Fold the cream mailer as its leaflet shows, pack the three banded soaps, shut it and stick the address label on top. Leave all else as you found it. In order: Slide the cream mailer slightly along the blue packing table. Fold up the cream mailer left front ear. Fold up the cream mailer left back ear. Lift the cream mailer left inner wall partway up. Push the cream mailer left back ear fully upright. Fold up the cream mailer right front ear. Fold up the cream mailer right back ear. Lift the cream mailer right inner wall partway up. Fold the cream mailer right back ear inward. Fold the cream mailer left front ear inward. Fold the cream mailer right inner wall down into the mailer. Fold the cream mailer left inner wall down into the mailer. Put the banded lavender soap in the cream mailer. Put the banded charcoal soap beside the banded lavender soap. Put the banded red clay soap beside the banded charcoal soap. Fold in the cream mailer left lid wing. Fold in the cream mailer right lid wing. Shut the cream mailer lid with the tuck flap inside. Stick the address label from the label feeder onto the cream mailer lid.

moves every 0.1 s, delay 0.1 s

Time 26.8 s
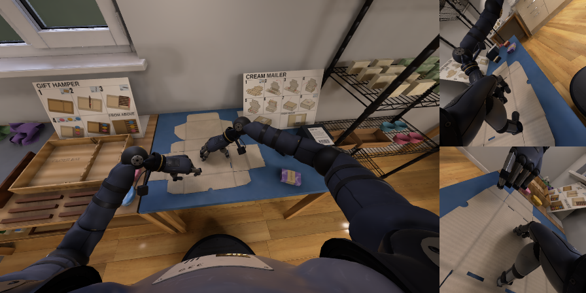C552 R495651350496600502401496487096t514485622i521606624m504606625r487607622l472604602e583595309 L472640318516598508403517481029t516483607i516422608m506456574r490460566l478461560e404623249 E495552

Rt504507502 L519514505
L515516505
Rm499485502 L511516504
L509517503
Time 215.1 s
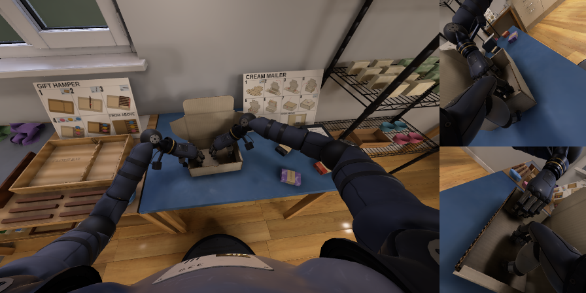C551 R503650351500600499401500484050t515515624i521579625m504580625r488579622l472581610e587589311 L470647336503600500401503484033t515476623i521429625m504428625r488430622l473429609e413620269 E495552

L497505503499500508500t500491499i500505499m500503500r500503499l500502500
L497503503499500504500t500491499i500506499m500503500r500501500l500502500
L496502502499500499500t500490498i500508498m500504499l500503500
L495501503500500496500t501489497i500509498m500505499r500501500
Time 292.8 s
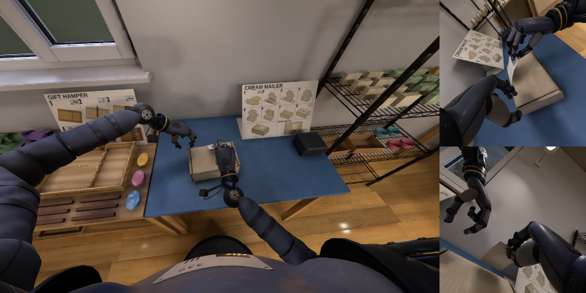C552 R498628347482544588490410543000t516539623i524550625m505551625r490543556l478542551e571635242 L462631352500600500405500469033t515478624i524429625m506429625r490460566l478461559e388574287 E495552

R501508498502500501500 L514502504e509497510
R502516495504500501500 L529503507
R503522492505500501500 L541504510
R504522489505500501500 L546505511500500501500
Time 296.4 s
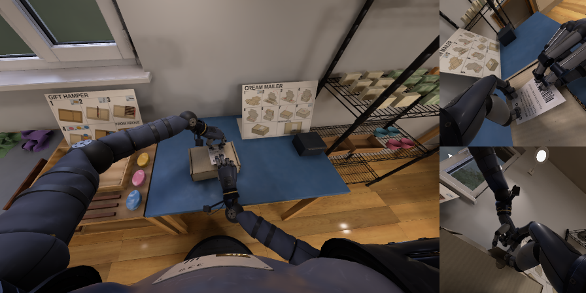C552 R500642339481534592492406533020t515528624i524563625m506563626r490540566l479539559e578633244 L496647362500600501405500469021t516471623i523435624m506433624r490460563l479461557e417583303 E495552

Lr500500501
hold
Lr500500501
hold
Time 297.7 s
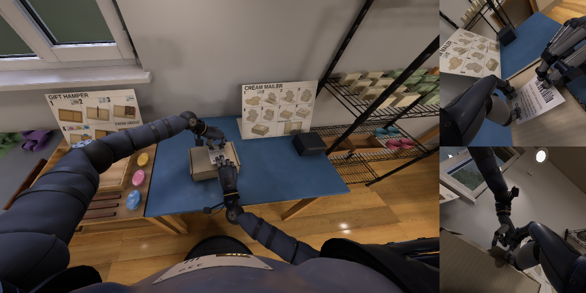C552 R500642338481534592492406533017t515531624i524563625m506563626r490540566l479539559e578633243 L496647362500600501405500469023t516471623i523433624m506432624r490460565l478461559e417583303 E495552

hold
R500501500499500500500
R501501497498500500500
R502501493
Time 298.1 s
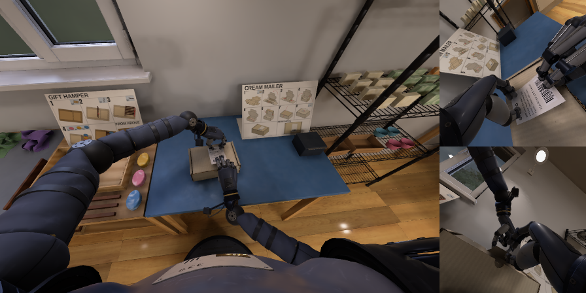C552 R501642336481535592492406535017t515531624i524563625m506563626r490540566l479539559e578633241 L496647362500600501405500469023t516471623i523433624m506432624r490460565l478461559e417583303 E495552

R503501488498500500500
R505503477490500498500
R506508470482498496500
R504522478476492493500e511492468
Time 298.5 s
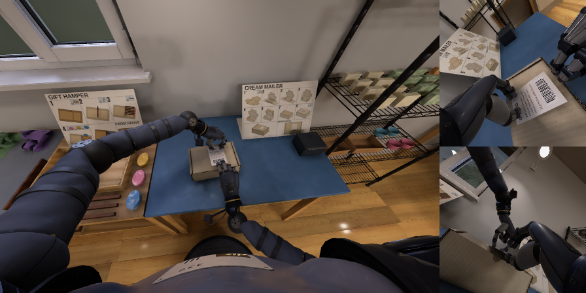C552 R503644327481548585489412547017t515531624i524563625m506563626r490540566l479539559e581631230 L496647362500600501405500469023t516471623i523433624m506432624r490460565l478461559e417583303 E495552

R500536491474487492500e506495482
R497535503482490495500e495500490 L498512499
R497527508493496499500e489503497 L498511498
R498517507 L498511496
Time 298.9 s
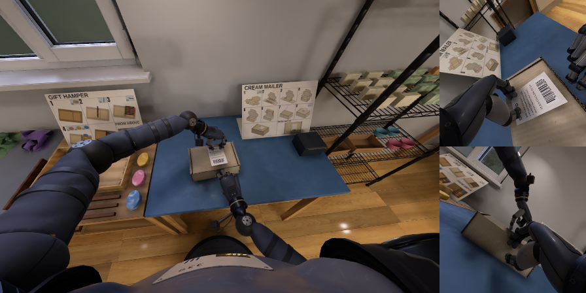C552 R502658325476569568476428565017t515531624i524563625m506563626r490540566l479539559e580631225 L496647362500600501405500469024t516471623i523432624m506431624r490460565l478461559e416582303 E495552

L499511492
L500511489
L500511486
L500512485
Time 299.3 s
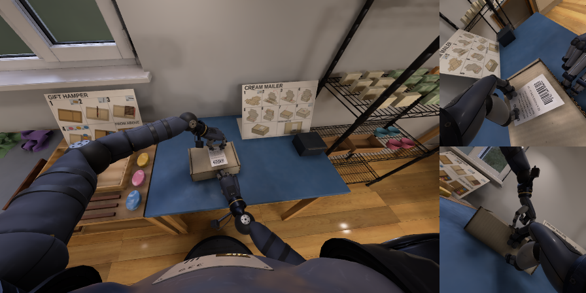C552 R502660325476569568476428565017t515531624i524563625m506563626r490540566l479539559e580631225 L496647359500600502405501469026t511472623i523430625m506430624r490460565l478461559e415582302 E495552

L501512485
L501512485
L501512484e495501497
L501512484
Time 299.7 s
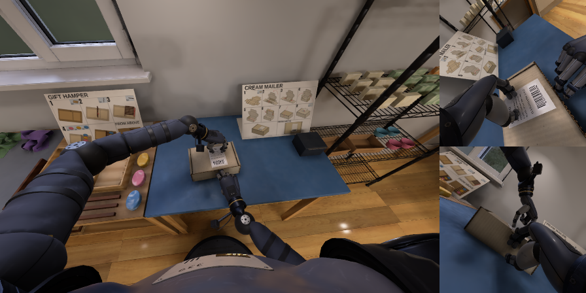C552 R502660325476569568476428565017t515531624i524563625m506563626r490540566l479539559e580631225 L498647355500600502405501469028t510474623i523431624m506430625r490460565l478461559e413582301 E495552

L500512485
L501511485
L501511484
L501511485
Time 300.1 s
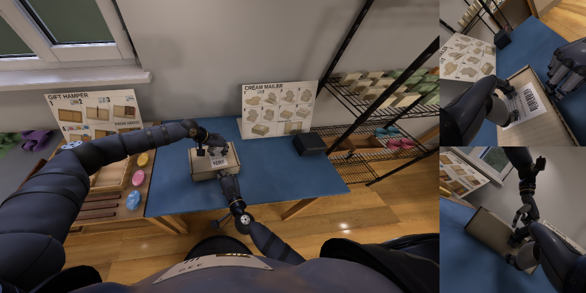C552 R502660325476569568476428565017t515531624i524563625m506563626r490540566l479539559e580631225 L498647350500600502405500469029t509474623i523430625m506430624r490460565l478461559e411582301 E495552

L501511485
L501511485
L501511484
L501511485
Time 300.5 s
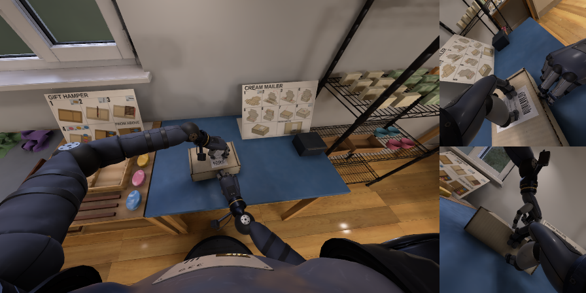C552 R502660325476569568476428565017t515531624i524563625m506563626r490540566l479539559e580631225 L499647346500600502405500469029t509474623i523430625m506430624r490460565l478461559e409582300 E495552

L500511486
L500511486
L500511487
L500510488
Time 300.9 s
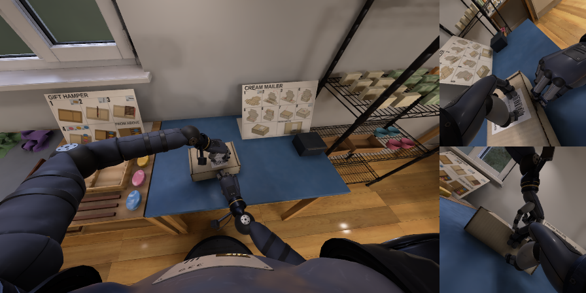C552 R502660325476569568476428565017t515531624i524563625m506563626r490540566l479539559e580631225 L500647342500600502405500469029t509475623i523430625m506430624r490460565l478461559e408582299 E495552

L500510489
L500510491
L499510493
L499510494
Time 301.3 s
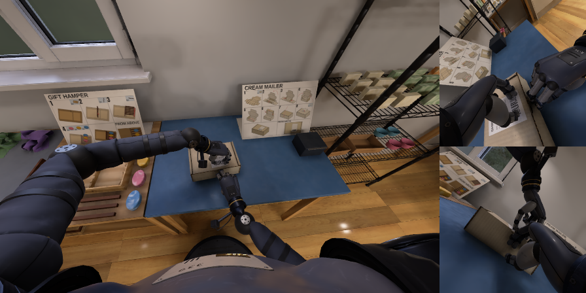C552 R502660325476569568476428565017t515531624i524563625m506563626r490540566l479539559e580631225 L501647340500600502405500469030t509475623i523430625m506430624r490460565l478461559e408583299 E495552

hold
hold
hold
R501500497 L499503495
R503497493t500495500i500505500m500505499 L498495496e496493501
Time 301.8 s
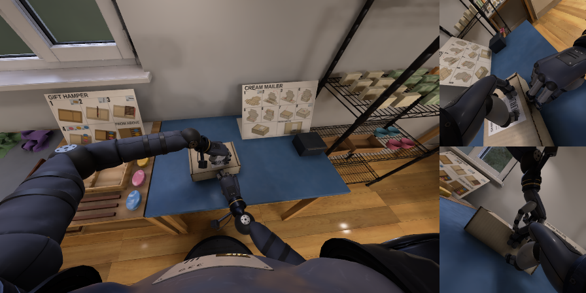C552 R502660325476569568476428565017t515531624i524563625m506563626r490540566l479539559e580631225 L501647339500600502405500469030t510475623i523430625m506430624r490460565l478461559e408583299 E495552

R509487488t500487500i500513500m500513499 L496480498t504507501i500494501m500494501r500500501
R517477487t500479500i500521500m500520500 L492465498500499499500t501516501i500485501m500484501
R530474493500502500500t500480500i500520500m500521500 L477464496500497499500t500521500i500480500m500479500r500500501l500500501
R540476502501504500500t500486500 L462471494500494498500t500518500i500484500m500483500
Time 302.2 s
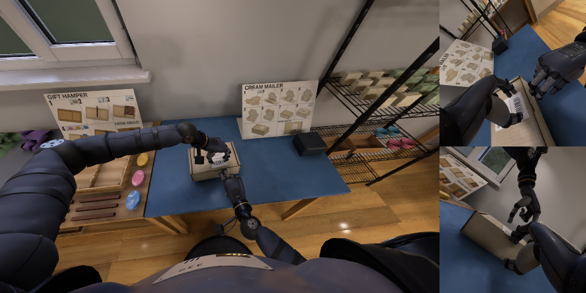C552 R509652320476569568477428565055t515512624i524582625m506582625r490540566l479539559e587627220 L496636338500600501405500468059t515490625i524416626m506415626r490460566l478461559e401576297 E495552

R545479509502505501500 L451481494501493498500t500510499i500491499
R546480512502505501500 L446488493501493498500
R547481514502503500500 L444491493500493498500e459488462
R547482516 L446492493500493497500e462488459
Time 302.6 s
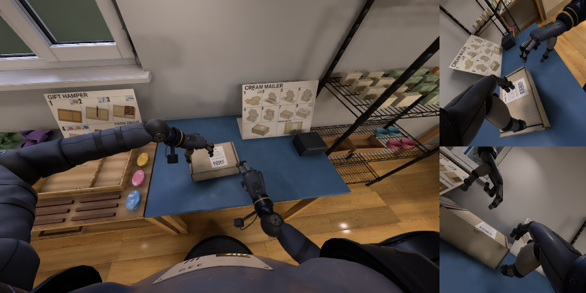C552 R529643325480567571481426565068t515505624i524588625m506588625r490540566l479539559e601619220 L474629334503600502409504458077t515499624i524407625m506407625r490460566l478461560e383571283 E495552

R545484518 L448492493501493498500e466487458
R541486519500499500500 L450492493501493498500
R533488516 L456493495500494498500
R526491512500499500500 L466495496500496499500
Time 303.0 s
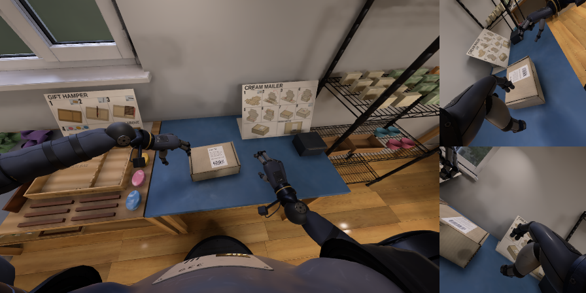C552 R546636333479567571480426564068t515505624i524588625m506588625r490540566l479539559e615609224 L453626332507600505414508449077t515499624i524407625m506407625r490460566l478461560e371566265 E495552

R514495507e506494500 L481498497500498500500
R505499503e499500497 L494499499500499500500
Re498502498
hold
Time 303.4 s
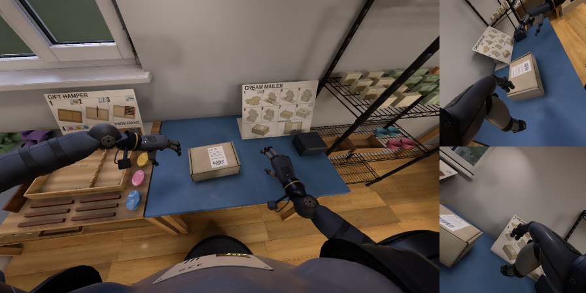C552 R550635334478567571480426564068t515505624i524588625m506588625r490540566l479539559e616608225 L448625331507600505416509447077t515499624i524407625m506407625r490460566l478461560e369565261 E495552

hold
hold
hold
hold
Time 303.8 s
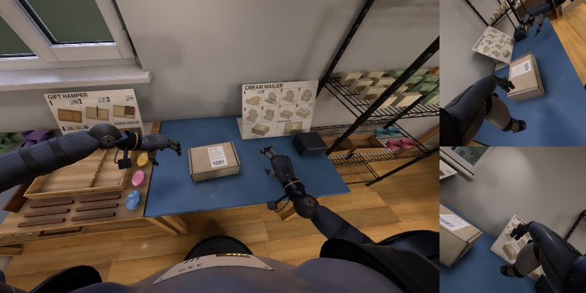C552 R550635334479567571480426564068t515505624i524588625m506588625r490540566l479539559e616608224 L448625331507600505416509447077t515499624i524407625m506407625r490460566l478461560e369565261 E495552

hold
hold
hold
hold
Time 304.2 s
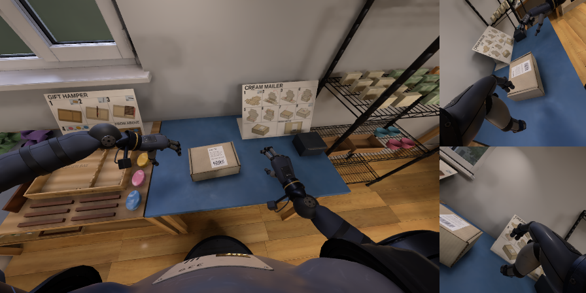C552 R550635334479567571480426564068t515505624i524588625m506588625r490540566l479539559e616608224 L448625331507600505416509447077t515499624i524407625m506407625r490460566l478461560e369565261 E495552

done
